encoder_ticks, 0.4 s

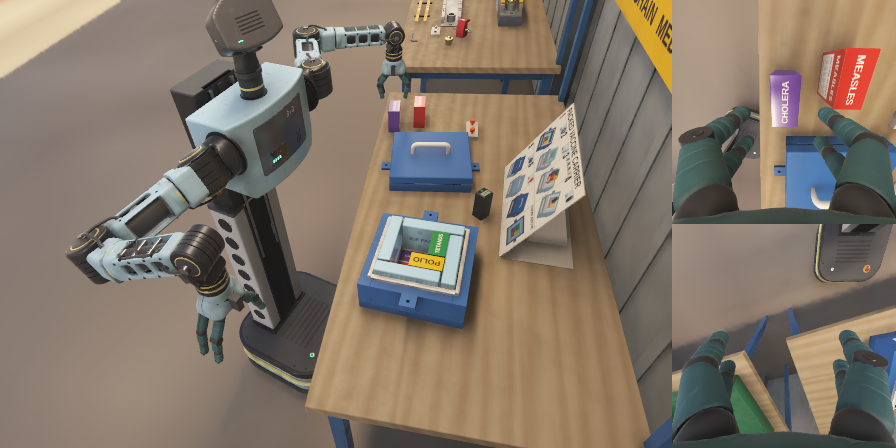R joints -62 73 82 120 93 -111 -76, 305 -466 263, 0 0 -100, 0 100 0, 112, tips 19 -66 131, 19 66 131, -19 66 131, -19 -66 131. L joints 91 135 -95 97 -91 86 -16, 119 660 156, 0 0 -100, 93 37 0, 70, tips 19 43 131, 19 -43 131, -19 -43 131, -19 43 131. Torso joints 716. Base. Camera 783 -736 991, -42 58 -70, 86 51 -10
1343,2873,2985,3414,3103,788,1179,112,19,-66,131,19,66,131,-19,66,131,-19,-66,131,3082,3579,969,3146,1012,3025,1864,70,19,43,131,19,-43,131,-19,-43,131,-19,43,131,716,0,0,2048

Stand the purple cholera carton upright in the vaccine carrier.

1343,2873,2985,3414,3102,788,1179,112,19,-66,131,19,66,131,-19,66,131,-19,-66,131,3084,3576,956,3144,1009,3014,1863,68,19,41,131,19,-40,131,-19,-41,131,-19,41,131,716,0,0,2048
